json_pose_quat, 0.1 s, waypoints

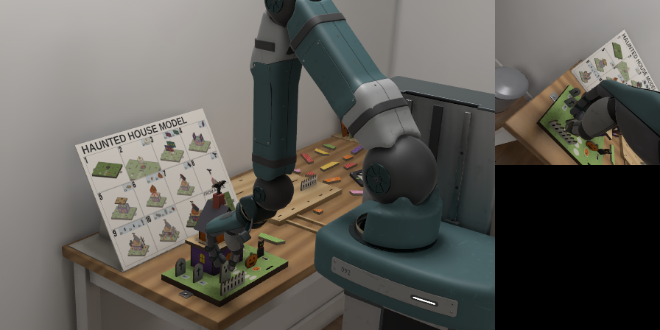R -5 -394 888, -16 -5 -99, 2 -100 5, 14, tips 15 32 124, 21 61 125, 4 61 125. Base. Camera 1074 470 1620, -75 -56 -35, -61 79 3
{"arm": {"position": [-0.005, -0.394, 0.888], "rotation": [0.026, 0.996, 0.006, -0.080], "gripper": 0.014, "thumb": [0.015, 0.032, 0.124], "index": [0.021, 0.061, 0.125], "middle": [0.004, 0.061, 0.125]}, "base": [0.000, 0.000, 0.000]}

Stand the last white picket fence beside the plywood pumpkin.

{"arm": {"position": [-0.005, -0.395, 0.888], "rotation": [0.027, 0.997, 0.004, -0.078], "thumb": [0.015, 0.031, 0.124], "index": [0.021, 0.062, 0.125], "middle": [0.004, 0.062, 0.125]}, "base": [-0.021, 0.000, -0.001]}
